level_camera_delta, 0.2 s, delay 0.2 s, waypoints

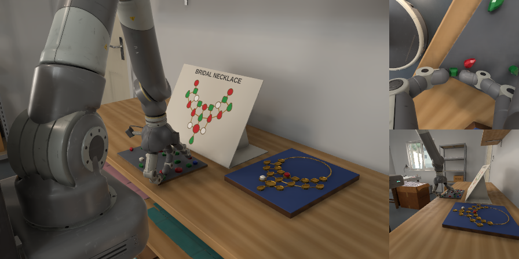R -111 507 929, 3 100 6, 39 -7 92, 16, tips 0 -20 158, 30 122 159, 0 18 160, -30 124 157. Camera 1324, -1 36 93, 100 3 0

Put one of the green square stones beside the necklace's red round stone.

R500502500500501500501t500500500i500503498m500500500r500500500
